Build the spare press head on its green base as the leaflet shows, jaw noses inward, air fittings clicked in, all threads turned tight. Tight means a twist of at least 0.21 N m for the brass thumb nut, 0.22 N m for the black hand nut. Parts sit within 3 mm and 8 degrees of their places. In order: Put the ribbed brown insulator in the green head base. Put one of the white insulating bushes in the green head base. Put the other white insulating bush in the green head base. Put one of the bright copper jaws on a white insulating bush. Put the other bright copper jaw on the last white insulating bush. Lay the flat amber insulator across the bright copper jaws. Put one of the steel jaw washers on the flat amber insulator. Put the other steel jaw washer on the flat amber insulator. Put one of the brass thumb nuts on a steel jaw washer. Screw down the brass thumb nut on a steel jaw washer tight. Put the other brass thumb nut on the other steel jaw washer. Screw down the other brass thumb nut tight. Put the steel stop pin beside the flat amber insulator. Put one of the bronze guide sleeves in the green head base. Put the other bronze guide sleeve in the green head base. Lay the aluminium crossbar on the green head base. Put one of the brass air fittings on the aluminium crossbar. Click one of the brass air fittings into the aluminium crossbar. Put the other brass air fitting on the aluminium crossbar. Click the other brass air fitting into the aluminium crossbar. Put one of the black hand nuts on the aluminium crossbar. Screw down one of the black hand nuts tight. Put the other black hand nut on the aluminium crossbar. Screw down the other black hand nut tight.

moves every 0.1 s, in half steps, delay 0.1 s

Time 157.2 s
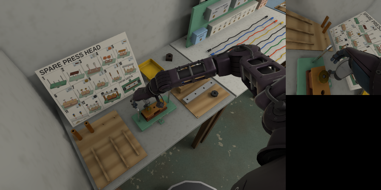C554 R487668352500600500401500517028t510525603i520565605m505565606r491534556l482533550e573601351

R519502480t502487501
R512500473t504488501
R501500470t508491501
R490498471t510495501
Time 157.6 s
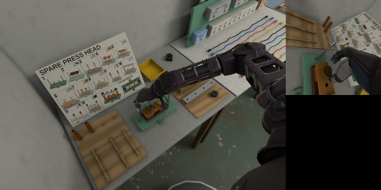C554 R491668350500600500401500517040t504513604i520565605m505565606r491534556l482533550e576600351

R481500479t510500501
R476500488t509505501
R476500498t506508500
R476498506t503511500
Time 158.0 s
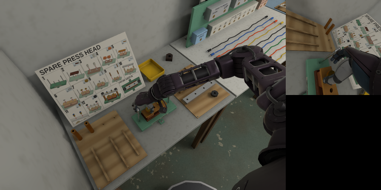C554 R488668346500600500401500517049t514503605i520565605m505565606r491534556l482533550e574603350

R482498516t500512500
R489498522t497512500
R500500526t495509499
R511500525t493505499
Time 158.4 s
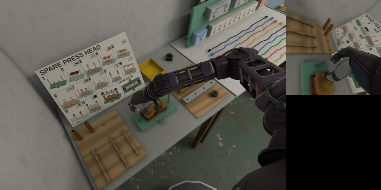C554 R485668348500600500401500517038t521514605i520565605m505565606r491534556l482533550e571604350

R520502519t491501500
R525502510t490496500
R527502499t491492501
R526502488t494488501
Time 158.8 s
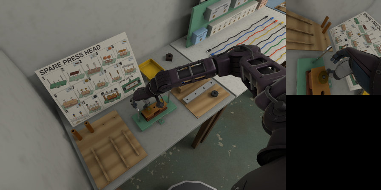C554 R487668352500600500401500517027t514526603i520565605m505565606r491534556l482533550e573602350

R519502480t498486502
R513502472t502485502
R503500471t507487502
R492498472t510492501
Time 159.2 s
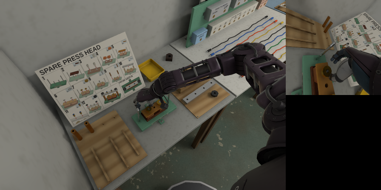C554 R491668350500600500401500517038t502515603i520565605m505565606r491534556l482533550e576601350

R481500479t511498501e487506500
R476500485t510504501
R474498497t508508501
R478498508t505511500
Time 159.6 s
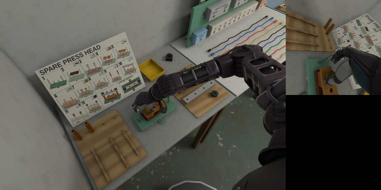C554 R488668346500600500401500517050t513502604i520565605m505565606r491534556l482533550e574602350

R483500517t501511500
R492500522t497510499
R501500524t495509499
R510500526
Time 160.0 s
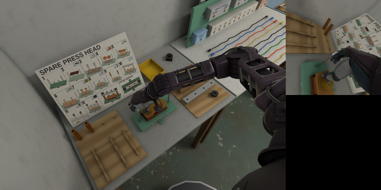C554 R485668348500600500401500517039t522513605i520565605m505565606r491534556l482533550e571603350

R519502518t492501500
R525502510t490496501
R528502497t490493501
R527502489t492488502
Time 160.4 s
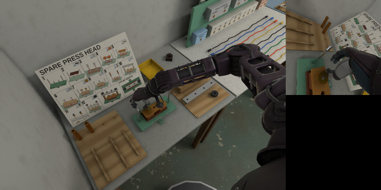C554 R487668352500600500401500517027t516525603i520565605m505565606r491534556l482533550e573601351

R521502478t496486502
R515502473t501484502
R501502470t506486501
R493500471t510491501
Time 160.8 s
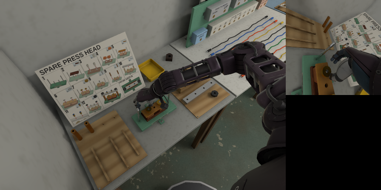C554 R491668350500600501401500517037t502516604i520565605m505565606r491534556l482533550e576600351

R482498478t511497501
R477498486t510503501
R474500497t508507501
R476500506t505510500
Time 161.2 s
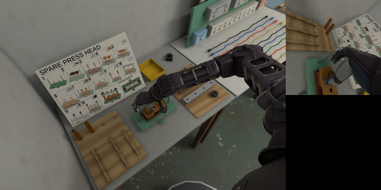C554 R489668347500600500401500517050t512502604i520565605m505565606r491534556l482533550e574602350

R482498516t502513500
R489498522t498514500
R500500526t496512500
R510500526t491508499
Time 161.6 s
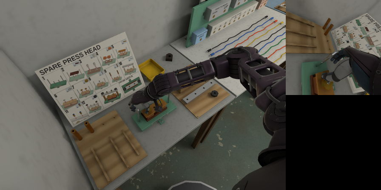C554 R485668348500600500401500517041t523512605i520565605m505565606r491534556l482533550e571603350

R519502518
R524502509t490498500
R527502499t491494501
R527502489t493490501
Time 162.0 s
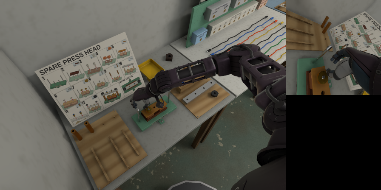C554 R487668352500600500401500517027t515525603i520565605m505565606r491534556l482533550e573601351

R526502478t496487502
R526502472t501485502
R523502475t505485502
R518502484t508490501
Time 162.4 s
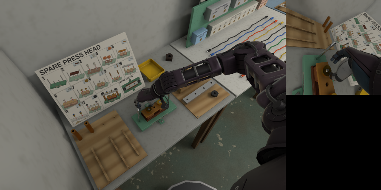C554 R492668350500600501401500517035t503517603i520565605m505565606r491534556l482533550e577599351

R511502493t506498501
Rt503503500
Rt502505500
hold
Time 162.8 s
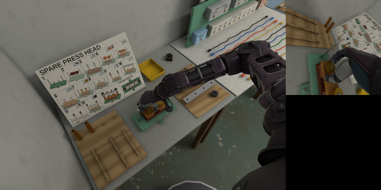C554 R494669348500600500401500517043t512510605i520565605m505565606r491534556l482533550e579599351

Rt500502500
R496498499
R486496499
R478496495
R478498489
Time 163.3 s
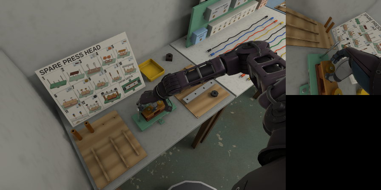C554 R493669348500600500401500517039t513513605i520565605m505565606r491534556l482533550e578599351

R477498486
R473498488t501506500
R473498495t501508500
R472498503t501511500
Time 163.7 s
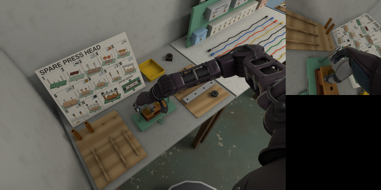C554 R489668347500600500401500517046t512506605i520565605m505565606r491534556l482533550e575602350

R476498514t499513499
R484500523t496513499
R495500527t494509499
R507500526t493504499
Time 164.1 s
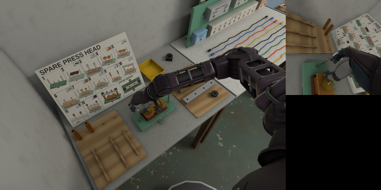C554 R485668348500600500401500517035t518517604i520565605m505565606r491534556l482533550e571604350

R514498517t495500500
R521498509t497497500
R521498499t500494501
R522500492t502492501
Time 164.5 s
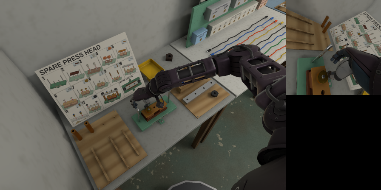C554 R487668353500600500401500517031t510522604i520565605m505565606r491534556l482533550e573601351

R522502482t503490501
R525500474t505488502
R524502471t507487502
R522504474t510486502
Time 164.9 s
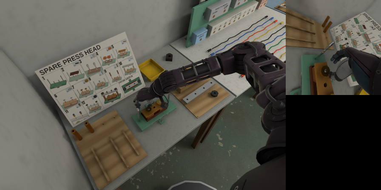C554 R491668351500600501401500517031t506522603i520565605m505565606r491534556l482533550e577599351

R516504484498486499500t511491501
R508502496498462499500t502500500
R503502500498442499500t498505500
R500500500500436500500
